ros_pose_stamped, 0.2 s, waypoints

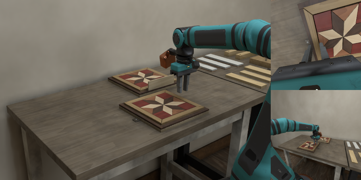R 444 -46 73, 0 0 -100, -9 100 0, 26. Base. Camera -562 841 615, 78 -50 -38, -54 -84 0
pose: {position: {x: 0.4439, y: -0.0457, z: 0.0728}, orientation: {x: 0.046, y: -0.999, z: 0.001, w: 0.001}}
gripper: {position: 0.0258}
base: {forward: 0.0000, left: 0.0000, turn_left: 0.000}

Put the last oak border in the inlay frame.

pose: {position: {x: 0.4024, y: -0.0547, z: 0.1628}, orientation: {x: 0.046, y: -0.999, z: 0.000, w: 0.000}}
gripper: {position: 0.0645}
base: {forward: 0.0001, left: -0.0002, turn_left: 0.000}
